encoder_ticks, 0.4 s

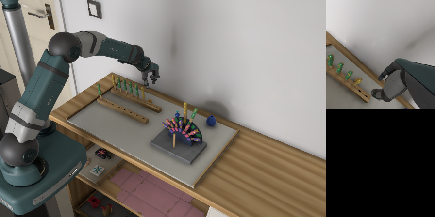R joints -88 37 86 19 0, 67 665 152, 0 0 -100, 3 100 0, 16, tips 15 25 124, 15 68 125, 7 43 75. Torso joints 596. Base. Camera 897 -406 1075, -46 64 -62, 82 58 0
1045,2474,3029,2270,2048,16,15,25,124,15,68,125,7,43,75,596,0,0,2048

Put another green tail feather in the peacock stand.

1046,2475,3029,2270,2048,16,15,24,124,15,69,125,7,43,75,596,-57,0,2048
